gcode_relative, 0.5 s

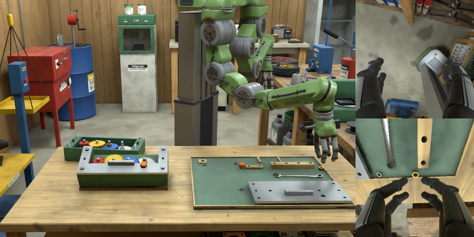R 571 -284 926, 13 8 -99, -51 86 0, 27, tips 18 -22 147, 18 21 147, -18 22 146, -18 -22 146. L 71 468 978, 0 0 -100, 66 -76 0, 126, tips 18 74 147, 18 -74 147, -18 -74 147, -18 74 147. Base. Camera 784 -1685 1498, -49 81 -31, 86 52 0

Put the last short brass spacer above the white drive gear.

T1 G91 G1 X2.4 Y4.5 Z-24.7 A0.1 B-0.5 C0.5 S27.7
